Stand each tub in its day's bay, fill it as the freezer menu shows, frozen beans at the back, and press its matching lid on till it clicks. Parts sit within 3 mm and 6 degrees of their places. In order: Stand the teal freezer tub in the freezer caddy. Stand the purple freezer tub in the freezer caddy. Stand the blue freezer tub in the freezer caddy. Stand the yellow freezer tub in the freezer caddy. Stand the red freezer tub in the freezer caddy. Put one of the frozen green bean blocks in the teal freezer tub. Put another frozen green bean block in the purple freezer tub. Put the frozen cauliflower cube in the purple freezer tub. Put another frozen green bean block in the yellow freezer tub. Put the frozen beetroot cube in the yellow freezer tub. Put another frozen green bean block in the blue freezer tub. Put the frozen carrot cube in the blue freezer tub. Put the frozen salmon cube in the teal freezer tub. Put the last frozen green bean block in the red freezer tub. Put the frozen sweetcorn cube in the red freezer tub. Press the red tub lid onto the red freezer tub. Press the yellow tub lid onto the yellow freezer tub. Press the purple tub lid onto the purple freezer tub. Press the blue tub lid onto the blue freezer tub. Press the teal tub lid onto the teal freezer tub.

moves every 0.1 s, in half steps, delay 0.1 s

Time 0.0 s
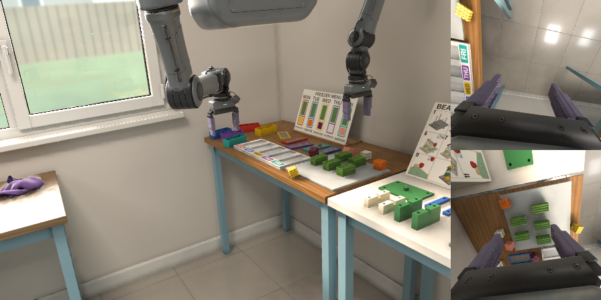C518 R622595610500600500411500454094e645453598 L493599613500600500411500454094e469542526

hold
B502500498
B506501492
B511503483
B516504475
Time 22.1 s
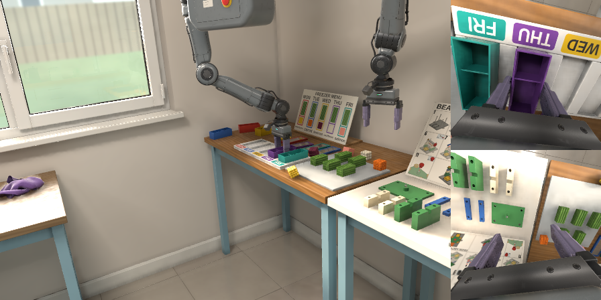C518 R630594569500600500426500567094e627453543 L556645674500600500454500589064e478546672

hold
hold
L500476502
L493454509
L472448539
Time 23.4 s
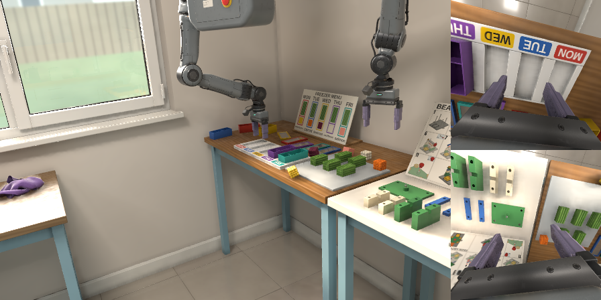C518 R630595569500600500426500567094e627453543 L532634711501600499451501587072e458545672

L431500605500496500500
L432500603
L434500603500498500500
L433500605502496502500
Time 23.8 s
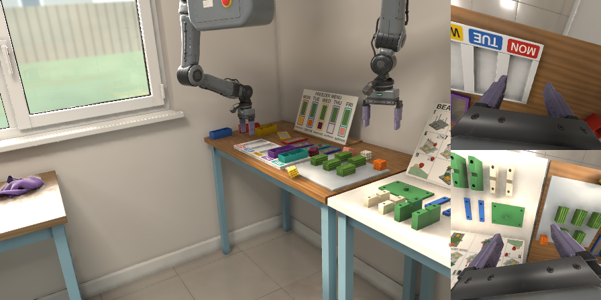C518 R630594569500600500426500567094e627453543 L515634737501600499450501586072e461546675

L433500605
L432498603500498500500
L432498603500498500500
L434500603500496500500
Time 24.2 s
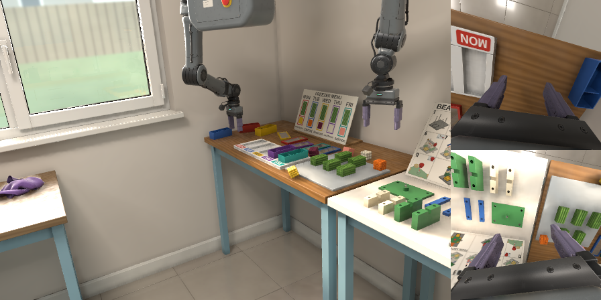C518 R630594569500600500426500567094e627453543 L502634758501600500448501585072e463546684

L434500601
L439502596
L443506585500498502500
L457510566
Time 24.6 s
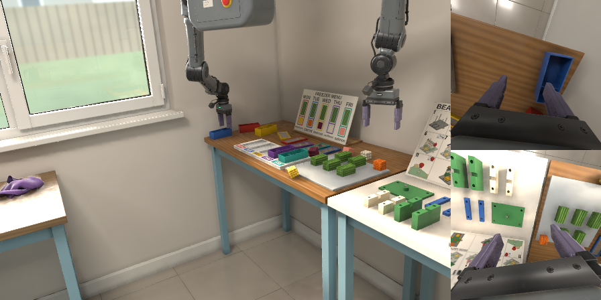C518 R630595569500600500426500567094e627453543 L488634780501600499447501585072e465544702

L471514544502498500500
L485512521
hold
hold
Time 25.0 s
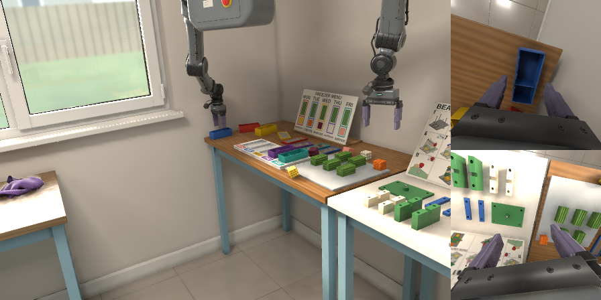C518 R630595569500600500426500567094e627453543 L481637790501600500445501584072e464540713

hold
hold
hold
L502520500
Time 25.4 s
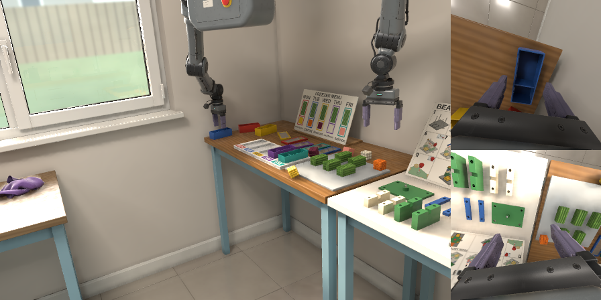C518 R630595569500600500426500567094e627453543 L481637790501600500445500584072e464540713

L502540500
L500542502
L498534502500500502475
L500522500
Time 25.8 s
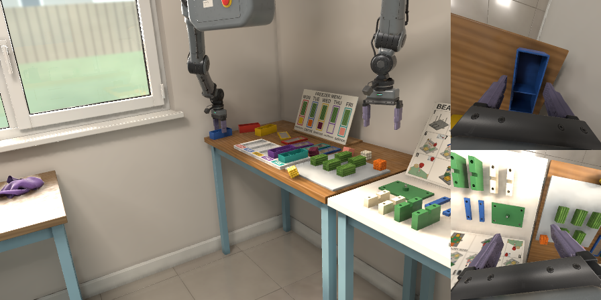C518 R630595569500600500426500567094e627453543 L481644790500600500445500584072e465538718

L500512500
hold
hold
hold
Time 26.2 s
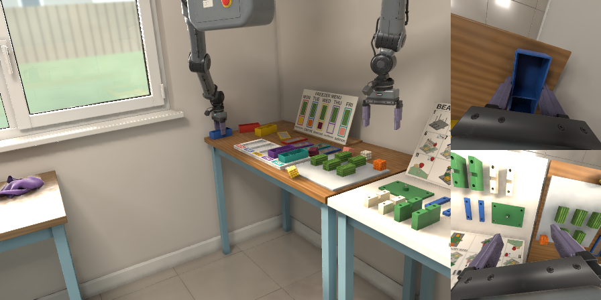C518 R630595569500600500426500567094e627453543 L481647790500600500445500584051e467537721

hold
L500500500500500500495
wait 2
L505482495500506500500
L510464488500514500500
L519462468500534500500
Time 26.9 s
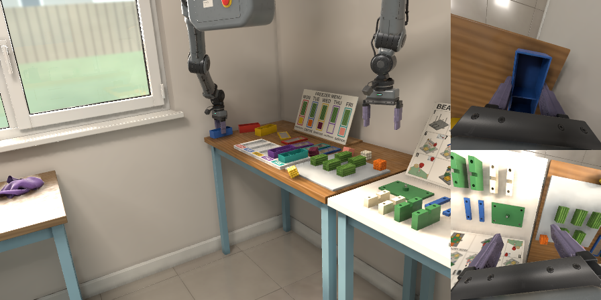C518 R630595569500600500426500567094e627453543 L482644790500600500448500586051e466538719

L531466454500554500500
L537476445500564500500e479516449
L541486442498566500500
L541494442498566502500
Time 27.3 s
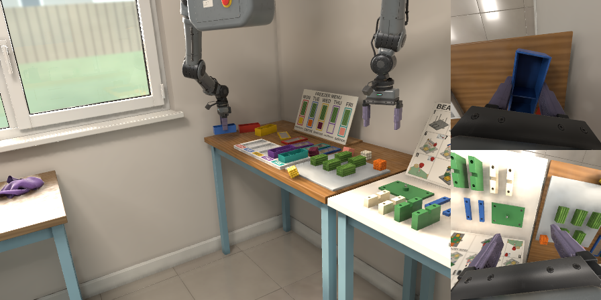C518 R630595569500600500426500567094e627453543 L488637779499600501487499599051e461542707

L540496447500568502500
L539498445500568500500
L541500442498566500500
L539500443498566502500
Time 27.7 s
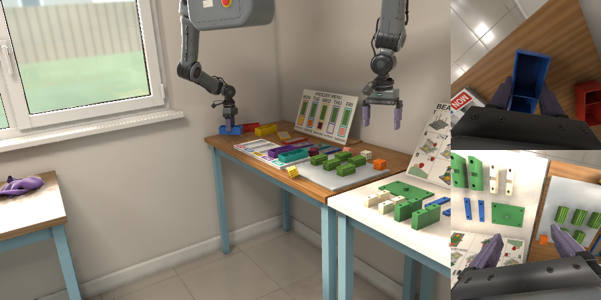C518 R630595569500600500426500567094e627453543 L499637765498600501544500590051e454542702

L541500444500566502500
L539502445498566500500
L539500445498566500500
L542498446498566502500e493496509
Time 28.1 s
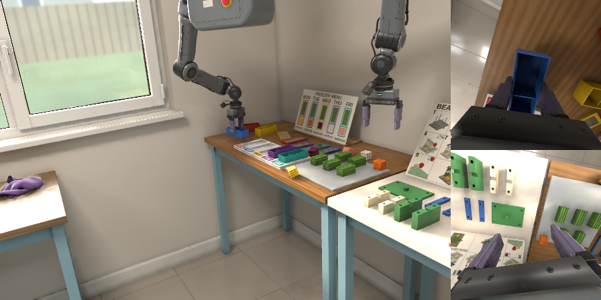C518 R630595569500600500426500567094e627453543 L506637754497600501579501561051e451541703

L541500444498568502500e500496510
L541500444498568502500
L539500445498566502500
L541500444498566502500
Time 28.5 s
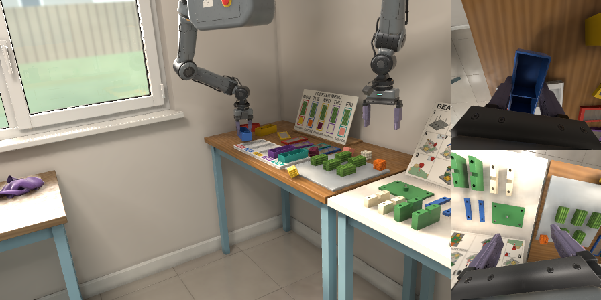C518 R630595569500600500426500567094e627453543 L515637741496600502599503513051e450540706

L541500444498566502500
L541500442496566503500
L539500445496566503500
L541500444498566502500e529502513
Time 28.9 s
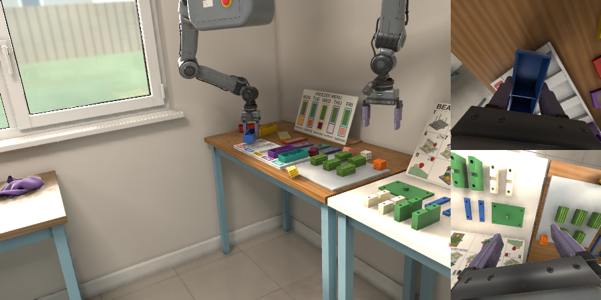C518 R630595569500600500426500567094e627453543 L525637729496600503592505462051e454539711

L539502445498566502500
L539504445496564503500
L538506449496560503500
L530510460498546502500
